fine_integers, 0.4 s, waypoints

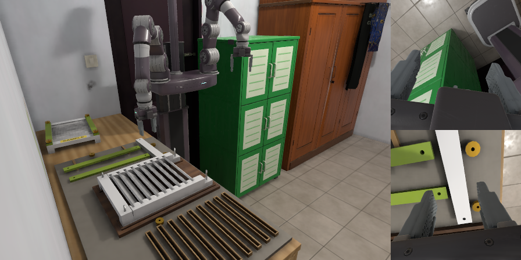R 313 -405 124, 0 1 -100, -2 100 1, 56. L 326 210 354, 0 0 -100, -71 -70 0, 94. Base. Camera 1337 -848 592, -75 53 -39, 59 81 -2
31261,-40493,12357,265,-31391,-79,5618,32619,20955,35415,28974,-12084,8,9400,0,0,0

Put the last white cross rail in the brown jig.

31092,-40471,2954,269,-31375,-79,5618,32731,20925,35383,28975,-12084,12,9400,-1,1,0
